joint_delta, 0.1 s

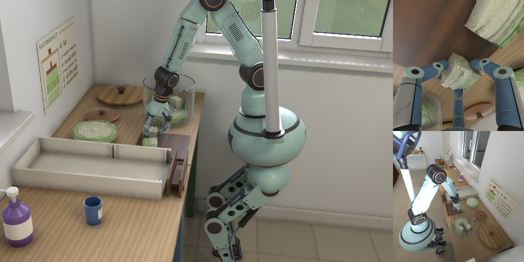R joints -20 20 130 -34 11 44, 376 134 31, 22 3 -98, 97 13 22, 52, tips 0 -29 148, 29 17 148, -34 20 147. Torso joints 244. Base. Camera 80 1771 924, 6 -88 -47, -99 -10 5

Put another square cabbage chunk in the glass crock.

R500500500499500501483t500505496i488494494m519489493
